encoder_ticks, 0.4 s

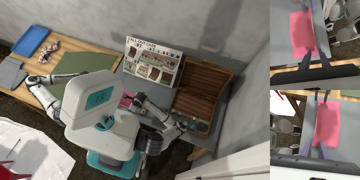R joints 33 24 -56 125 50 -97 -8, 319 -7 845, 4 34 -94, 99 -13 0, 34. L joints 89 68 -112 122 92 -57 -47, 345 209 846, -4 -34 -94, -99 12 0, 34. Torso joints 375. Base. Camera -118 -284 2114, 41 20 -89, 30 -95 -8
2428,2324,1408,3469,2614,942,1958,34,3059,2822,778,3441,3095,1404,1513,34,375,0,0,2048

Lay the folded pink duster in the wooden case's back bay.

2444,2315,1418,3490,2632,912,1980,34,3076,2837,792,3459,3111,1379,1516,34,375,0,0,2048
